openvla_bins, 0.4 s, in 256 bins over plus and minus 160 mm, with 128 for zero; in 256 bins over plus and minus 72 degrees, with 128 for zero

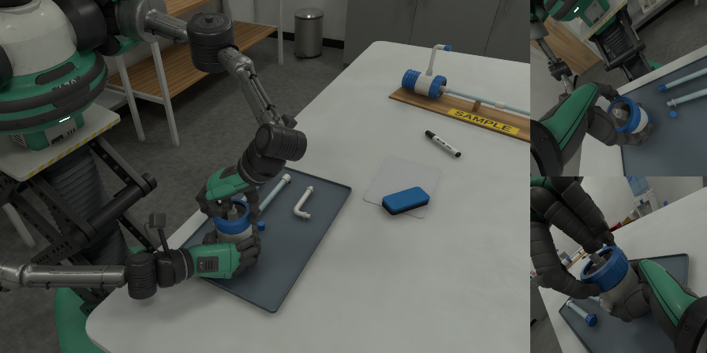R -54 118 840, 33 -31 89, 94 16 -29, 43, tips 15 17 123, 21 76 124, 4 75 125, -13 80 121, -27 84 109. L -62 72 774, 4 78 63, 94 18 -28, 71, tips 13 -5 124, 24 -92 126, 6 -91 125, -10 -43 56, -22 -42 51. Base. Camera 667, -4 -78 -63

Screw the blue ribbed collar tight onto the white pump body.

128 128 128 128 128 128 76 128 128 128 128 128 128 128 128 128 128 128 128 128 128 128 130 127 130 127 59 73 251 129 137 127 128 119 128 128 117 128 128 129 131 128 129 131 128 128 128
